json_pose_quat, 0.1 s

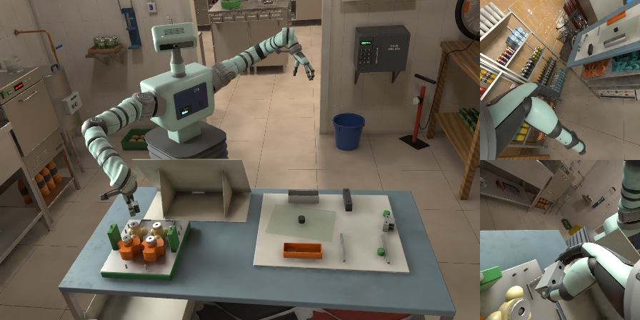R 370 -521 151, -1 0 -100, -90 44 1, 48, tips 13 7 105, 20 67 105, 6 68 105. L 360 471 330, 0 0 -100, -100 0 0, 81, tips 13 10 103, 18 -89 104, 3 -89 105. Base. Camera 1507 -942 1003, -65 55 -53, 68 73 -9
{"right": {"position": [0.370, -0.521, 0.151], "rotation": [0.002, 0.529, -0.849, -0.004], "gripper": 0.048, "thumb": [0.013, 0.007, 0.105], "index": [0.020, 0.067, 0.105], "middle": [0.006, 0.068, 0.105]}, "left": {"position": [0.360, 0.471, 0.330], "rotation": [0.001, -0.707, 0.707, -0.002], "gripper": 0.081, "thumb": [0.013, 0.010, 0.103], "index": [0.018, -0.089, 0.104], "middle": [0.003, -0.089, 0.105]}, "base": [0.000, 0.000, 0.000]}

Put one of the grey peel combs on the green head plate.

{"right": {"position": [0.356, -0.535, 0.141], "rotation": [0.002, 0.464, -0.886, -0.005], "gripper": 0.033, "thumb": [0.015, 0.037, 0.099], "index": [0.019, 0.051, 0.103], "middle": [0.006, 0.055, 0.101]}, "left": {"rotation": [0.000, -0.707, 0.707, -0.002]}}
